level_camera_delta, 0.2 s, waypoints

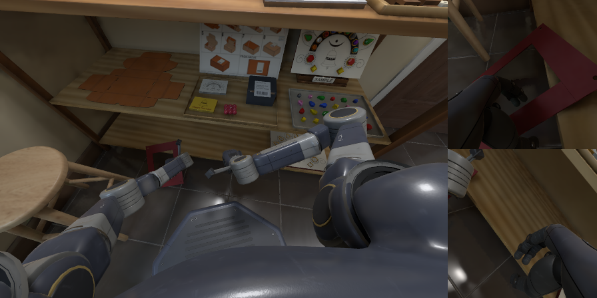R 21 607 292, 0 100 0, -23 0 97, 21, tips 15 28 125, 24 65 126, 6 65 125, -10 40 66, -21 39 60. L -287 819 427, 7 89 45, 98 -14 13, 57, tips 15 -11 124, 24 -83 125, 7 -83 125, -10 -40 66, -21 -39 60. Base. Head -13 57. Camera 908, 0 84 54, 100 0 0

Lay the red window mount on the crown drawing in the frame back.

R500500500t500500500i500499501m500500500r500500499l500500500 L500500500500500500490t500494500i500505500m500505500r500500500l500500500 B500500500 E500500
